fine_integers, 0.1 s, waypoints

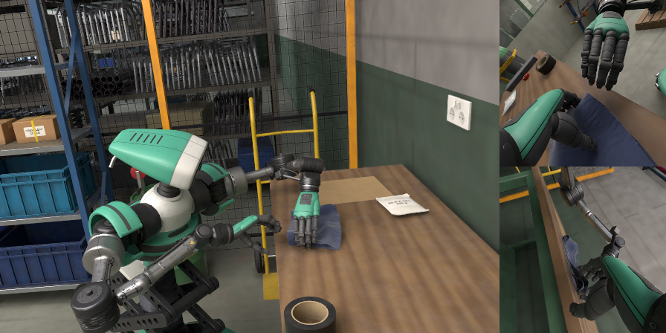R 474 94 23, 60 49 -63, -9 83 55, 59, tips 15 10 124, 21 84 126, 4 84 125, -13 84 121, -27 87 109. L 542 176 17, 1 3 -100, -32 95 3, 70, tips 13 -4 127, 21 -85 127, 4 -94 126, -12 -94 122, -28 -94 107. Camera 1200 -800 642, -62 72 -31, 77 63 -10
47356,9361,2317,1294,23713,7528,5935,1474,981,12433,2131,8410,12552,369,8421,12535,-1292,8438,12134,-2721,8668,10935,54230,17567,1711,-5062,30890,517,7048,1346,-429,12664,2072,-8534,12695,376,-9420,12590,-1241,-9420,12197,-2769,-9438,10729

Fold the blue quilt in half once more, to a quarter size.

47475,9359,2270,1228,23747,7560,5974,1486,955,12432,2127,8430,12552,373,8441,12538,-1288,8443,12136,-2719,8578,10928,54277,17672,1048,-5214,30886,382,4771,1554,-2351,12633,2091,-8026,12634,375,-9148,12562,-1249,-9229,12199,-2785,-9390,10763
